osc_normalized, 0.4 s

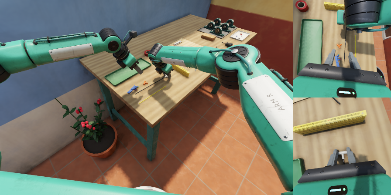R 807 -47 16, 34 -33 -88, -70 -71 0, 30. L 683 116 137, 35 -41 -85, -76 -65 0, 45. Camera 135 10 547, 66 7 -75, 11 -99 0

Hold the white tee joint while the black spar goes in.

[0.000, -0.002, 0.020, 0.000, -0.006, 0.000, 0.21, 0.000, 0.000, 0.000, 0.000, 0.000, 0.000, 0.19]
